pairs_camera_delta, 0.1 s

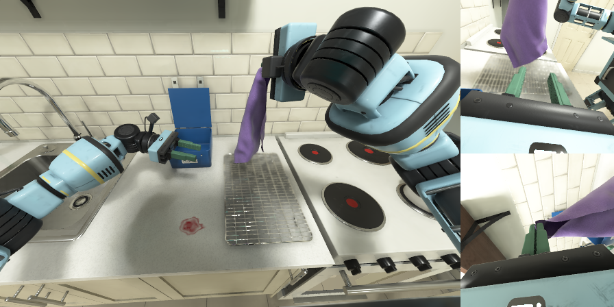R 84 -197 353, -22 -46 86, 4 88 47, 2. L -114 -4 492, 98 21 2, -12 64 -76, 43. Base. Head -3 40. Camera 1404, 0 -76 -64

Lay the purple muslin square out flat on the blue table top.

R: position x=+0 y=+0 z=+0 grip=-2 | L: position x=+0 y=+1 z=-2 rotation rx=-0.5 ry=-2.1 rz=+0.9 grip=+3
